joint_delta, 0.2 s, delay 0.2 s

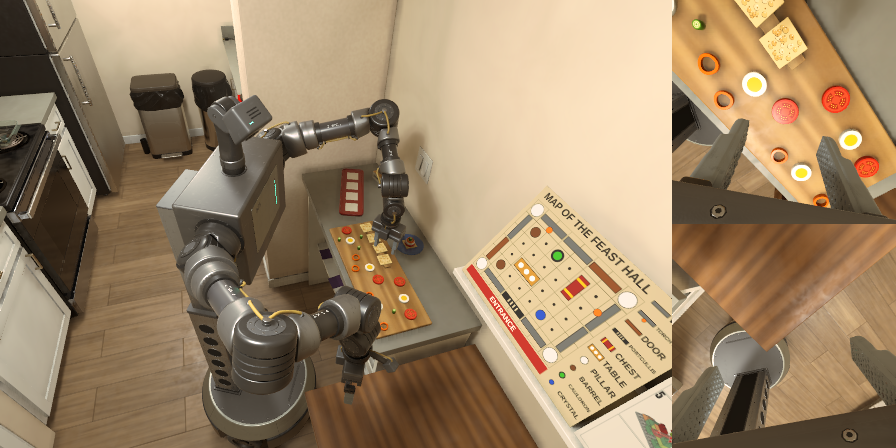R joints -56 134 48 119 -65 12 157, 457 -349 261, 0 0 -100, 0 -100 0, 110. L joints 107 23 -128 108 -56 6 -120, 496 203 175, 0 0 -100, 93 -37 -1, 60. Torso joints 927. Base. Camera 461 -805 1217, -11 72 -69, 98 19 4

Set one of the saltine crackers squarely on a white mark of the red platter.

R499499499499501499499500 L423544527459479450603500 T501
